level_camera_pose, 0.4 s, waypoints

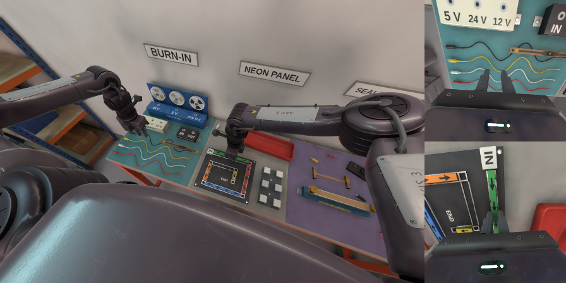R 93 620 315, 0 100 0, 32 0 95, 11. L -334 550 395, 0 100 0, 95 0 -32, 26. Base. Camera 1473, 0 84 54, 100 0 0
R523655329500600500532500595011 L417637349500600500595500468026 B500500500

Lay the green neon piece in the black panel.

R523657329500600500532500595008 L416637349
